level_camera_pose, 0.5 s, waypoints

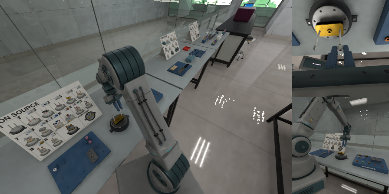R -174 552 442, 27 93 -25, 62 3 78, 13. Base. Camera 697, 0 71 71, 100 0 0
R456638360527593475562503578013 B500500500

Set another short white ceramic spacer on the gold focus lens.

R457640360524593472562507578008
